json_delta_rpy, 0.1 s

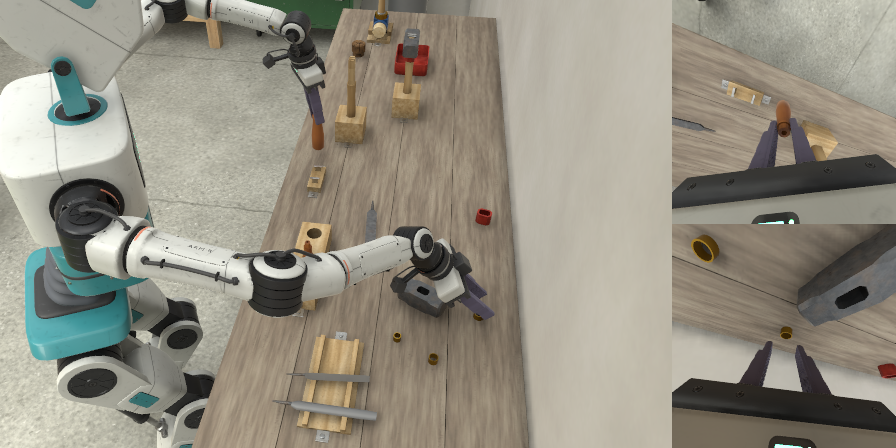R 739 -385 827, 62 -16 -77, 26 97 0, 43. L 607 262 920, 18 0 -98, 0 100 0, 23. Base. Camera 175 -1013 1813, 26 68 -69, 93 -36 0

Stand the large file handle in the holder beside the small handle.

{"left": {"position": {"x": -10.0, "y": -24.3, "z": 7.1}, "grip": 0.13}}
